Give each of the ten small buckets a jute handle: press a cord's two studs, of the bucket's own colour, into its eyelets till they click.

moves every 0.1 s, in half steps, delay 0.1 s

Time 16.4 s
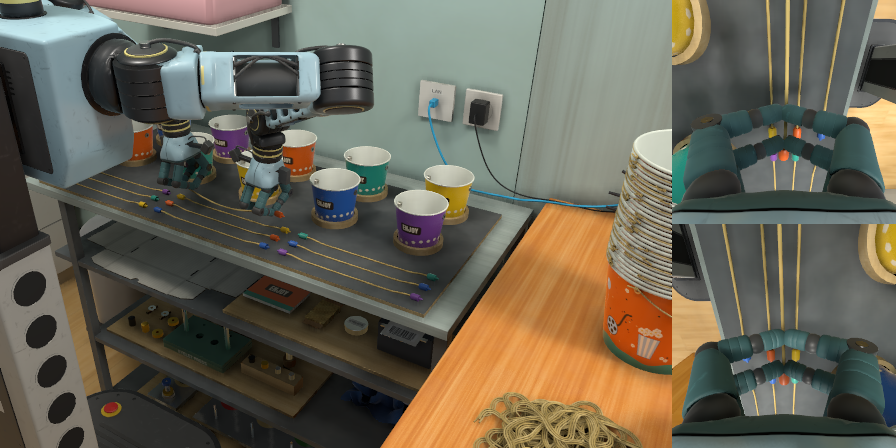C529 R465662548492600504551500586000t519495609i519507609m481507609r481493609e503572487 L420662575508600496449500414000t519504610i519493611m481493610r481507610e354571604

hold
hold
hold
hold
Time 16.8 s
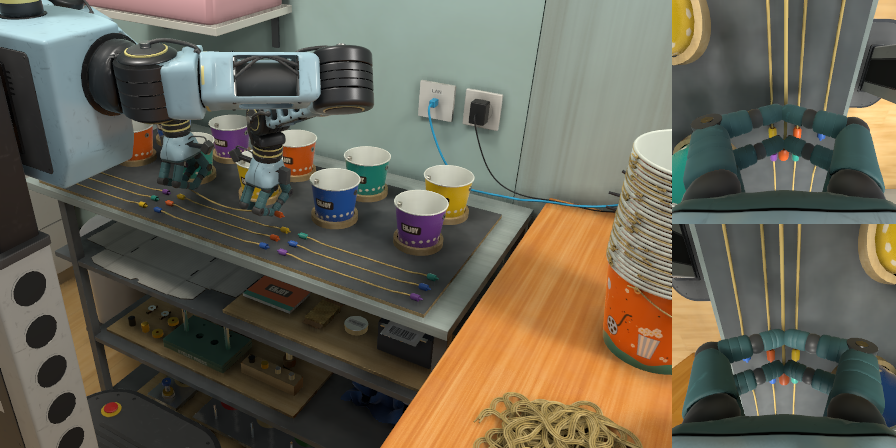C529 R465662548492600504551500586000t519495609i519507609m481507609r481493609e503572487 L420662575508600496449500414000t519504610i519493611m481493610r481507610e354571604

hold
hold
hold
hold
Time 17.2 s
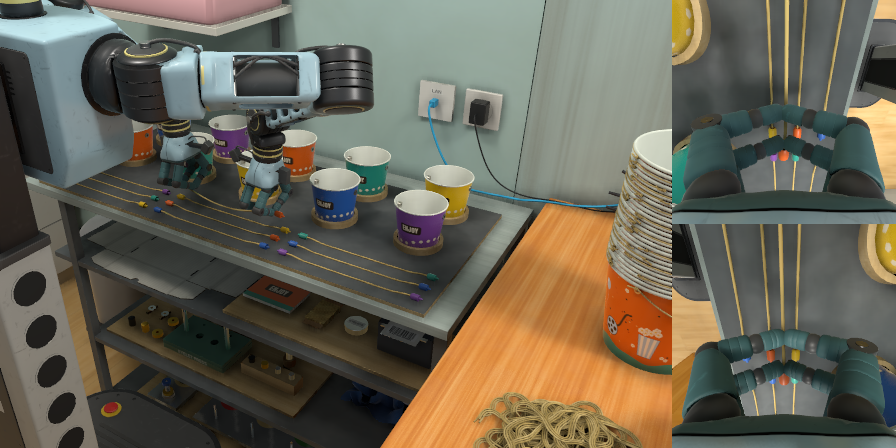C529 R465662548492600504551500586000t519495609i519507609m481507609r481493609e503572487 L420662575508600496449500414000t519504610i519493611m481493610r481507610e354571604

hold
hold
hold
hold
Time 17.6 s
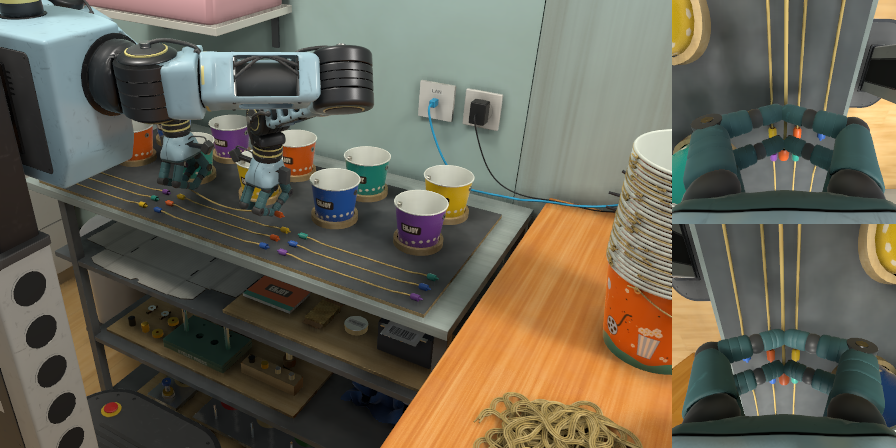C529 R465662548492600504551500586000t519495609i519507609m481507609r481493609e503572487 L420662575508600496449500414000t519504610i519493611m481493610r481507610e354571604

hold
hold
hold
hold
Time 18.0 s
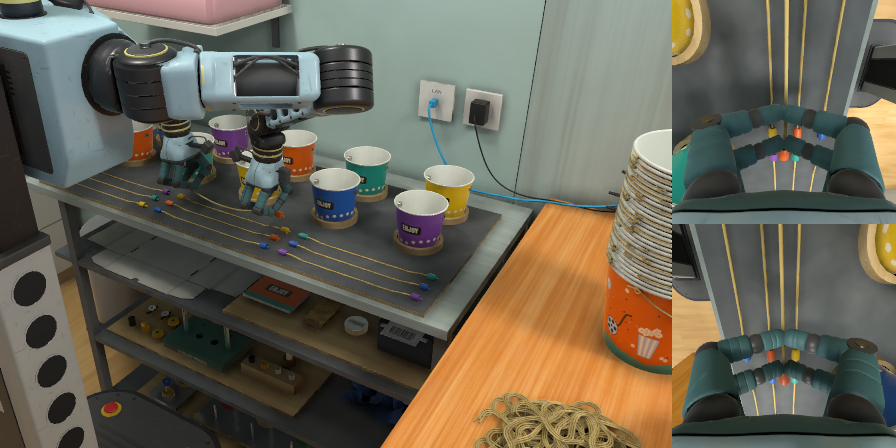C529 R465662548492600504551500586000t519495609i519507609m481507609r481493609e503572487 L420662575508600496449500414000t519504610i519493611m481493610r481507610e354571604

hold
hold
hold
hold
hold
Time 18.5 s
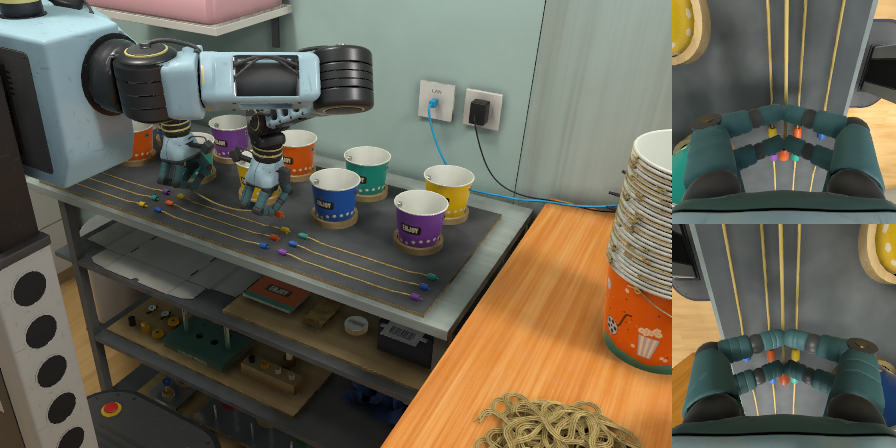C529 R465662548492600504551500586000t519495609i519507609m481507609r481493609e503572487 L420662575508600496449500414000t519504610i519493611m481493610r481507610e354571604

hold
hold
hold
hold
R496490497504508498500 L496492497504500498500
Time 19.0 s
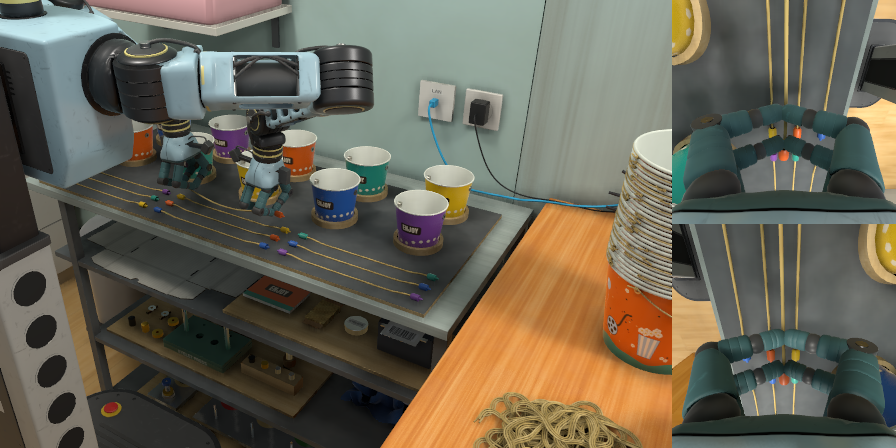C529 R465662548492600504551500586000t519495609i519507609m481507609r481493609e503572487 L420662575508600496449500414000t519504610i519493611m481493610r481507610e354571604

R496480497505520497500 L496482493507500496500
R496468497510534497500 L495470491512500493500
R497462499512546498500 L494464489514498492500e501466497
R498460501515556499500 L495460491516498492500
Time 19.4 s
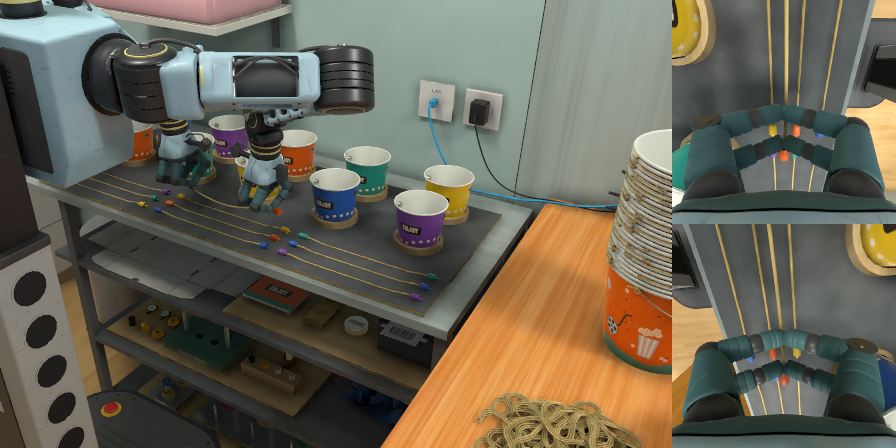C529 R465659548494599509563496577000t519495609i519507609m481507609r481493609e504571483 L419659574510599501450506414000t519504610i519493611m481493610r481507610e354568604

R502460504515564499500e502494470 L497460495518498491500
R504458507516572500500 L499462498518498491500
R507458510517578502500 L501462502518498491500
R511460512517588507500 L505464504519498492500
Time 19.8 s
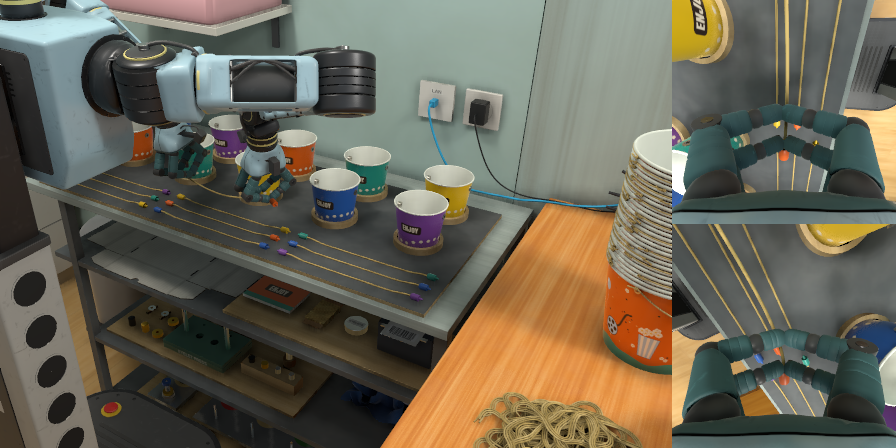C529 R466653549499598518584491554000t519495609i519507609m481507609r481493609e504571479 L419653574515598509451515414000t519504610i519493611m481493610r481507610e354563604

R514460513519594510500 L506462506519498492500
R518460513521602514500 L508464507520498491500
R518460513525604516500 L509464509520496491500
R520464512526606520500 L510468510520496491500
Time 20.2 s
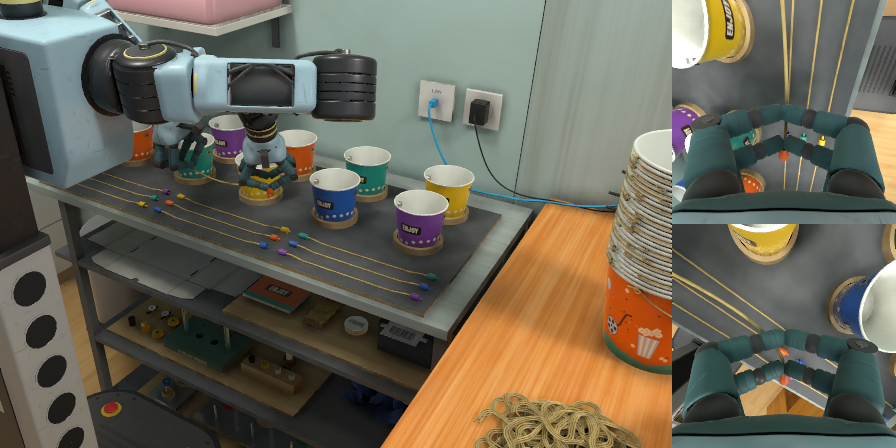C529 R469646552506596528600494497000t519495609i519507609m481507609r481493609e504571474 L421647575519596521453528416000t519504610i519493611m481493610r481507610e355558602

R520466512527606522500e500500479 L509470513520496491500
R520472512528604523500 L511476517520498491500
R519474515531600524500 L512478518520498491500
R519480519533598528500 L518482525520496491500
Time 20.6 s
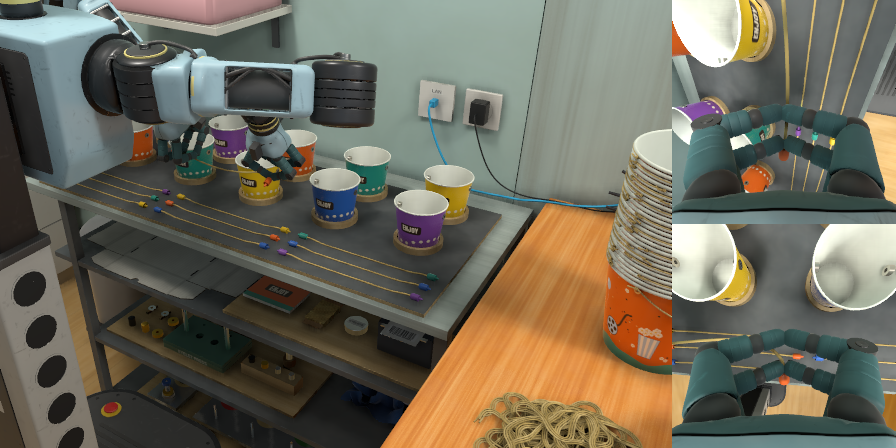C529 R473641554513592537582510444000t519495609i519507609m481507609r481493609e504571470 L423643578523592531456539419000t519504610i519493611m481493610r481507610e357555601

R523482526535596531500 L521484532520496491500
R525488534537594535500 L527486542521496493500
R530488543538592537500 L535486552521496493500
R533492553539588536500 L540488562520496491500
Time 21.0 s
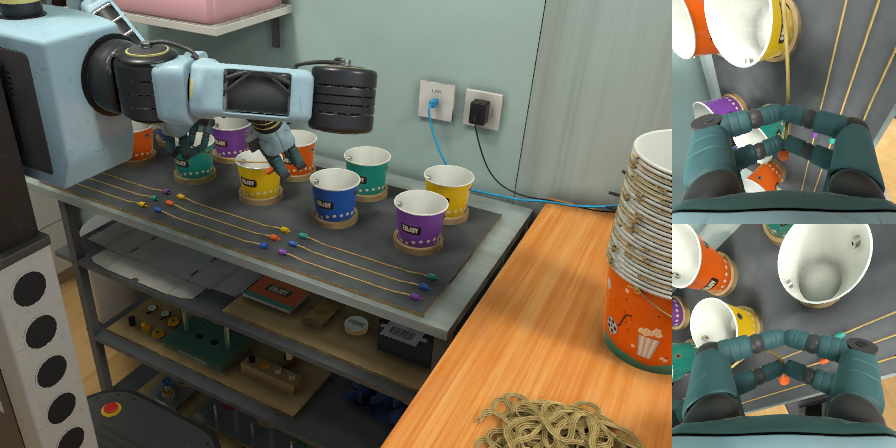C529 R477639559519587546541536416000t519495609i519507609m481507609r481493609e503573469 L427640584526587542460549423000t519504610i519493611m481493610r481507610e360554600

R532494560539584536500e503508530 L544490569520496491500
R533498571540576533500e504506541 L548494577522496490500
R535502579539570531500e502510551 L552496584522498490500
R541508594538562525500 L560502595521498489500
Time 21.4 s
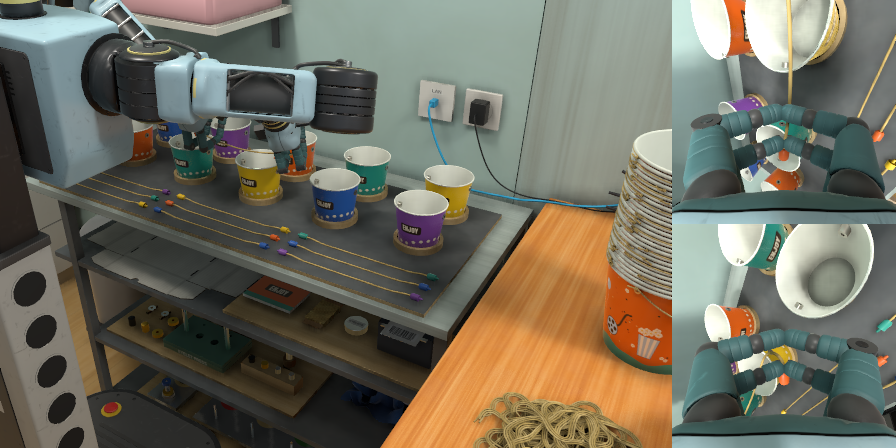C529 R483638570525580554495557418000t519495609i519507609m481507609r481493609e504574475 L435639596528581552464559428000t519504610i519493611m481493610r481507610e363555599

R546514607535554520500 L566510606521498489500
R546524611524540512500 L566524606
R541534607512526505500 L563534600507500496500
R536546597496514502500 L556548588496502502500
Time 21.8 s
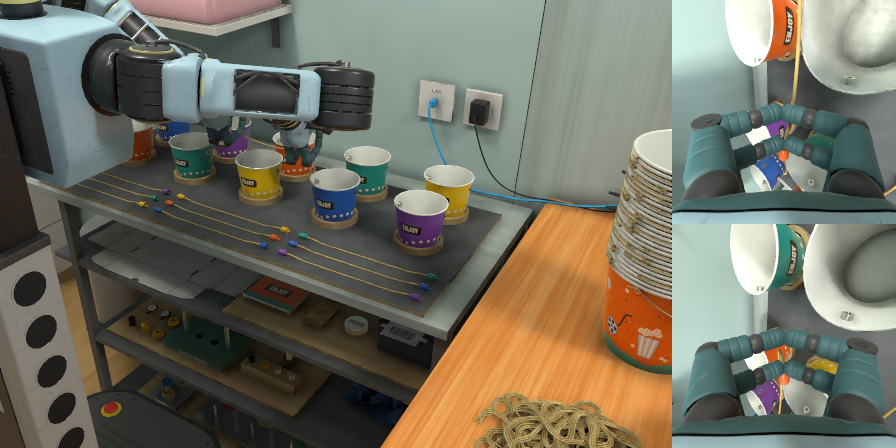C529 R490641584532575558471566431000t519495609i519507609m481507609r481493609e503578484 L445641611531575559467566433000t519504610i519493611m481493610r481507610e366558598

R532554585486506503500e474516600 L550554577487502505500
R528558573480502506500 L548550569483502507500
R527554563479502511500 L546540564484502508500
R524542553483500511500 L541528555489502508500
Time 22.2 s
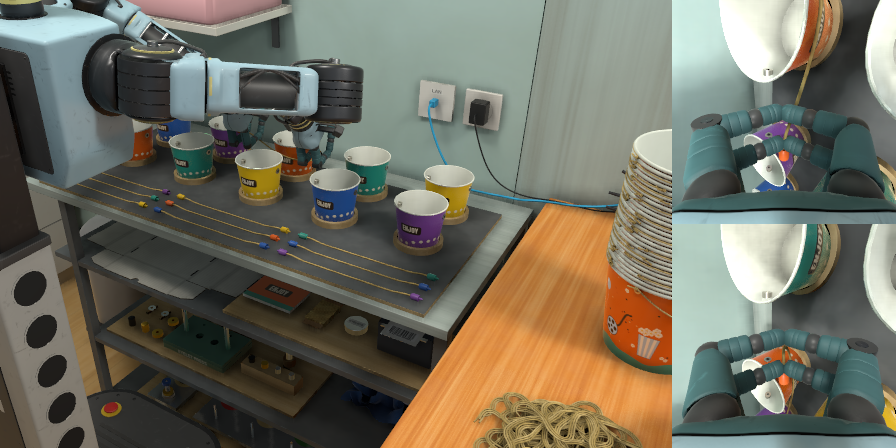C529 R496651599532580550466559427000t519495609i519507609m481507609r481493609e499581502 L454650625528580553464560429000t519504610i519493611m481493610r481507610e372568596

R520530546488500511500 L535518545492500506500
R516518539 L526512531495500503500
R513510536 L520508521
R511504528 L514506513
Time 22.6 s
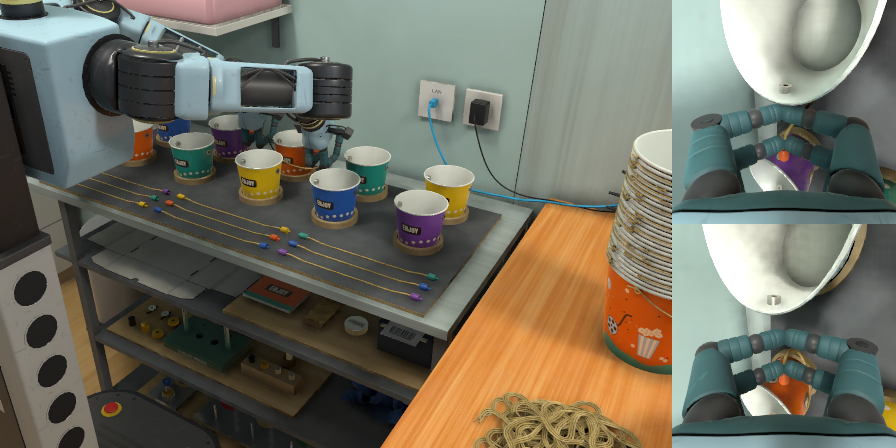C529 R499655606528585546463553424000t519495609i519507609m481507609r481493609e495583509 L459653631525583550462556426000t519504610i519493611m481493610r481507610e377575592

R508502523 L508506507
R503500514 L505502502
hold
L501500497t500496497i500506496m500504497r500496497
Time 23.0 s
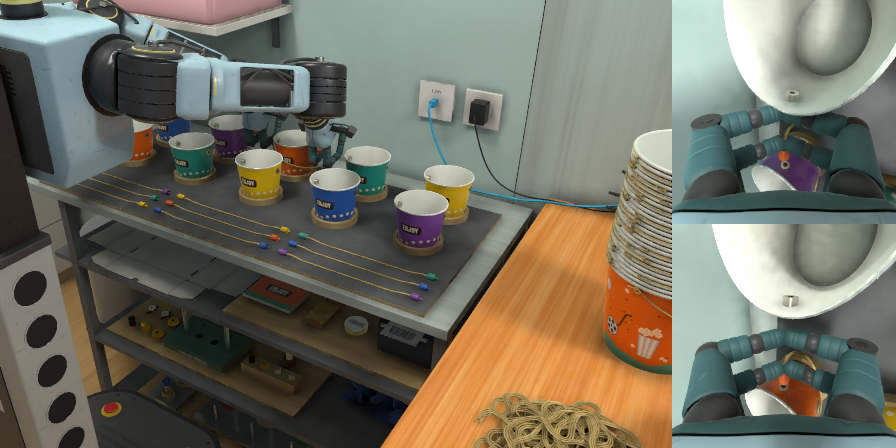C529 R500656609528585546463553424000t519495609i519507609m481507609r481493609e494584512 L461654632526583550462556426000t519504610i519493611m481493610r481507610e378576591

L501498497
hold
L499498498
hold
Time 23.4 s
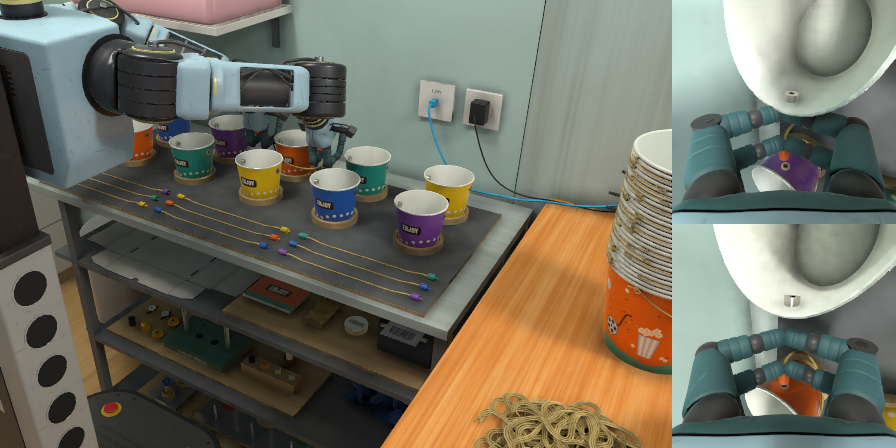C529 R500656609528584546463553424000t519495609i519507609m481507609r481493609e494584512 L462654632526583550462556426000t519504610i519493611m481493610r481507610e378577590

hold
hold
hold
hold
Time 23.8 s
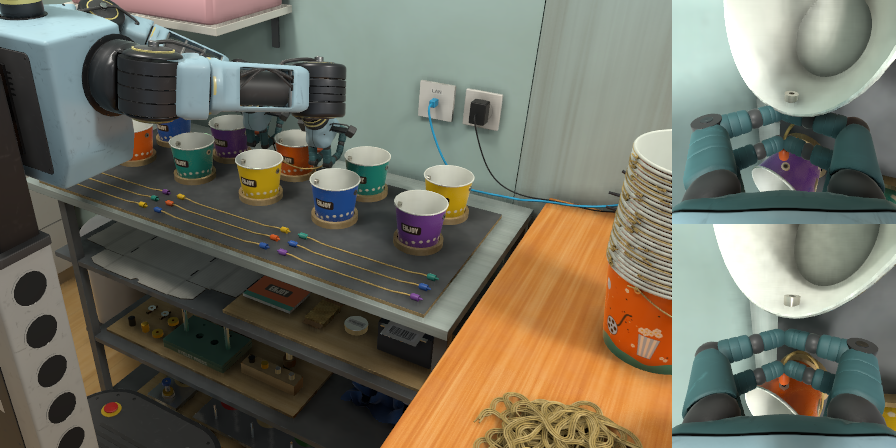C529 R500656609528584546463553424000t519495609i519507609m481507609r481493609e494584512 L462654632526583550462556426000t519504610i519493611m481493610r481507610e378577590

hold
hold
hold
hold
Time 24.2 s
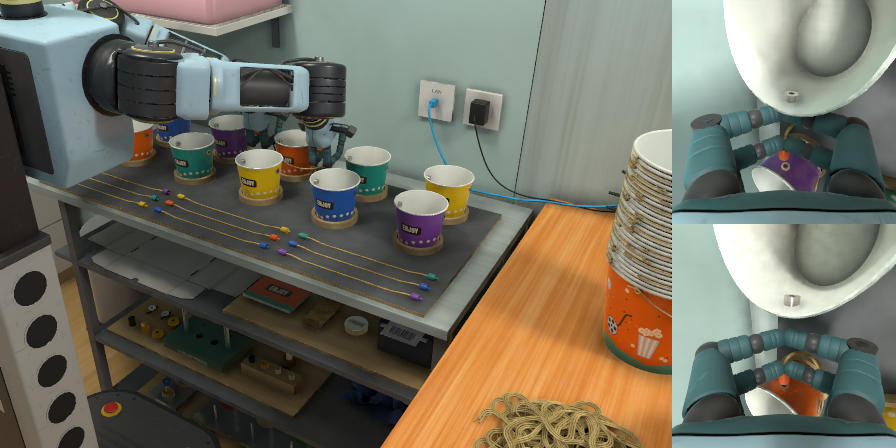C529 R500656609528584546463553424000t519495609i519507609m481507609r481493609e494584512 L462654632526583550462556426000t519504610i519493611m481493610r481507610e378577590

R500498500
R500500500498498501500
hold
hold
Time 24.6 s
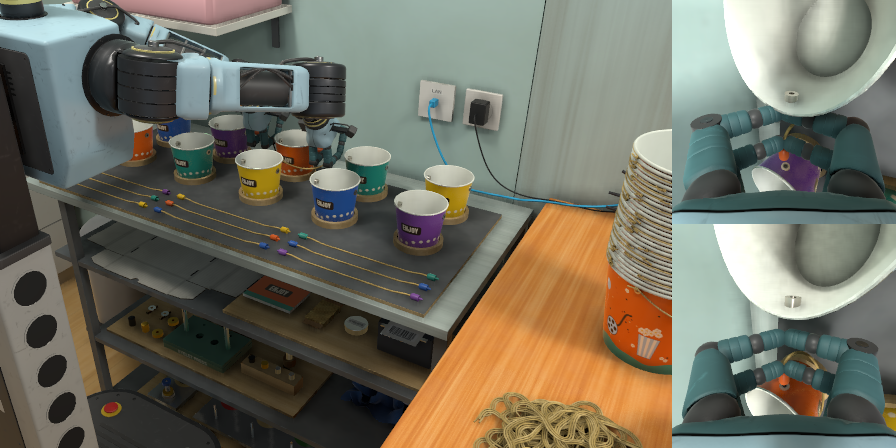C529 R501656609527585545463553423000t519495609i519507609m481507609r481493609e493584512 L462654632526583550462556426000t519504610i519493611m481493610r481507610e378577590

R494498501
R492498502
R490498503
R490498503
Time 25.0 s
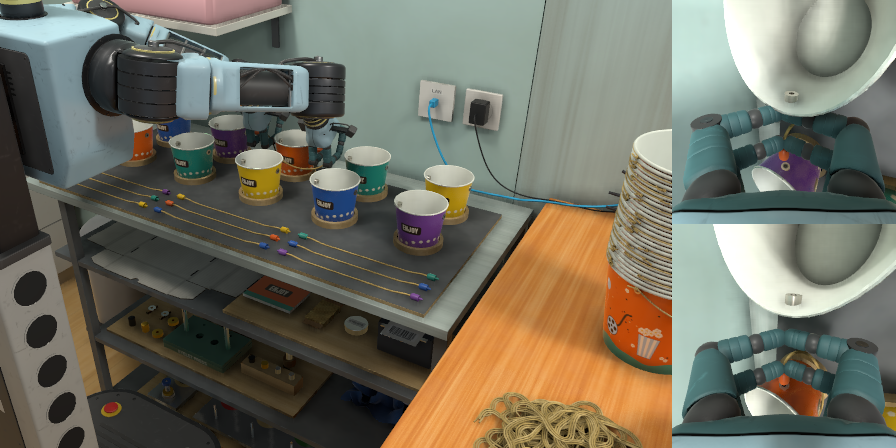C529 R500656610527585545463553423000t519495609i519507609m481507609r481493609e493584513 L462654632526583550462556426000t519504610i519493611m481493610r481507610e378577590

L499500498
hold
L500498496
R497498499 L500498496
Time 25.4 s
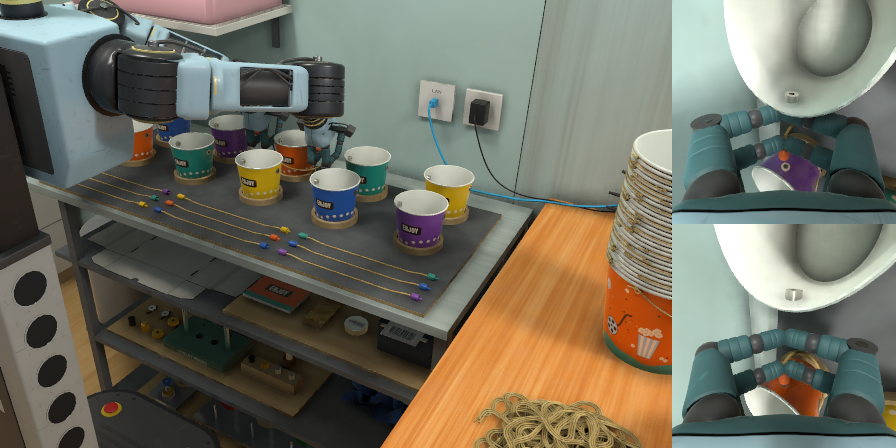C529 R499656610527585545463552423000t519495609i519507609m481507609r481493609e493584513 L462654632526583550462556426000t519504610i519493611m481493610r481507610e379577590

Lm500505497r500495497
Li500507495
Lt500495497m500506496r500494496
hold
hold
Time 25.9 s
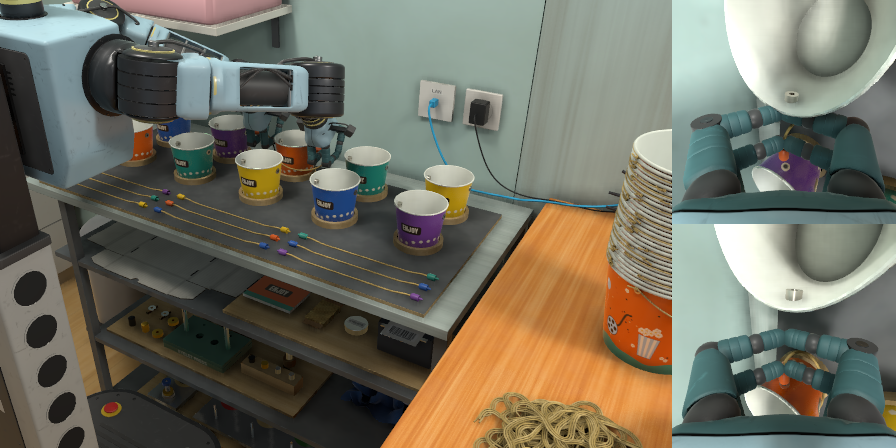C529 R499656610527585545463552423000t519495609i519507609m481507609r481493609e493584513 L462654632526583550462556426000t519504610i519493611m481493610r481507610e379577590

hold
hold
hold
hold
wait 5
